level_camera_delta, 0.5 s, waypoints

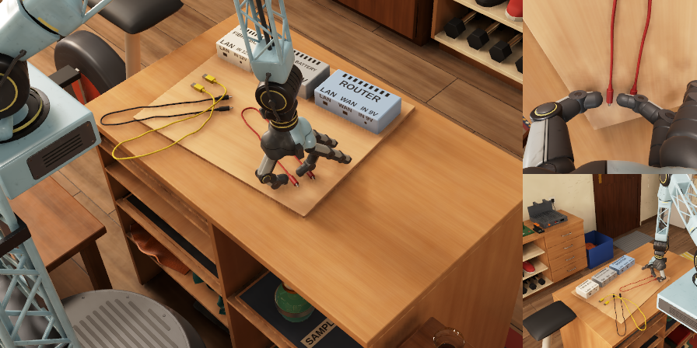R -39 1356 1269, 5 100 2, 89 -5 46, 21, tips 0 -24 158, 30 125 157, 0 21 160, -30 125 157. Camera 1380, -6 72 69, 100 8 0

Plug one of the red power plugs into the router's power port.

R500512500500500500499t500500499i500500500m500500500r500500500
